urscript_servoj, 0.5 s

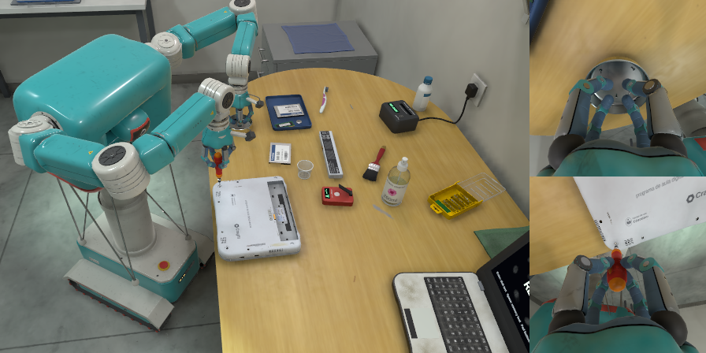R joints 106 32 -66 90 102 -100 -158, 443 -25 883, -2 -2 -100, -50 -87 2, 17, tips 0 -16 122, 14 0 122, 0 15 122, -16 0 122. L joints 81 87 -70 140 -85 81 16, 333 292 775, 0 0 -100, 58 -82 0, 22, tips 0 18 123, 18 0 123, 0 -18 123, -18 0 123. Torso joints 250. Base. Camera 921 -764 1674, -30 65 -69, 90 44 3
servoj([1.8431, 0.5599, -1.1585, 1.5783, 1.7779, -1.7367, -2.7536]) # right
rq_move(221) # right
set_thumb([0.000, -0.016, 0.122]) # right
set_index([0.014, 0.000, 0.122]) # right
set_middle([0.000, 0.015, 0.122]) # right
set_ring([-0.016, 0.000, 0.122]) # right
servoj([1.4147, 1.5243, -1.2208, 2.4426, -1.4802, 1.4131, 0.2828]) # left
rq_move(211) # left
set_thumb([0.000, 0.018, 0.123]) # left
set_index([0.018, 0.000, 0.123]) # left
set_middle([0.000, -0.018, 0.123]) # left
set_ring([-0.018, 0.000, 0.123]) # left
set_torso([0.250])
set_base([0.000, 0.000, 0.0000])

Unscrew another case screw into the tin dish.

servoj([1.8539, 0.5602, -1.1494, 1.5703, 1.7869, -1.7487, -2.7568]) # right
rq_move(251) # right
set_thumb([0.000, 0.006, 0.107]) # right
set_index([-0.016, 0.009, 0.100]) # right
set_middle([0.005, -0.022, 0.092]) # right
set_ring([0.014, 0.009, 0.101]) # right
servoj([1.4137, 1.5244, -1.2211, 2.4426, -1.4812, 1.4125, 0.2828]) # left
set_base([0.000, 0.000, -0.0001])
